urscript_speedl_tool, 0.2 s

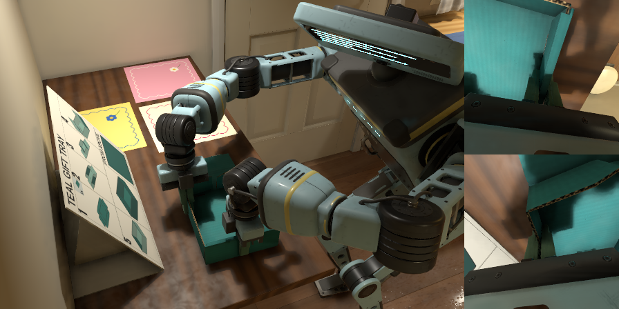R -91 791 725, 11 97 -24, 95 -3 31, 2. L 39 797 613, 0 100 -1, 32 -1 -95, 10. Base. Camera 823, 1 65 76, 100 -2 0

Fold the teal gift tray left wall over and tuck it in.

speedl(in_tool([0.000, 0.000, 0.000, 0.00, 0.00, 0.00]), a=5) # right
rq_move(255) # right
speedl(in_tool([0.000, 0.000, 0.008, 0.00, 0.00, 0.00]), a=5) # left
rq_move(237) # left
set_base([0.000, 0.000, 0.00])
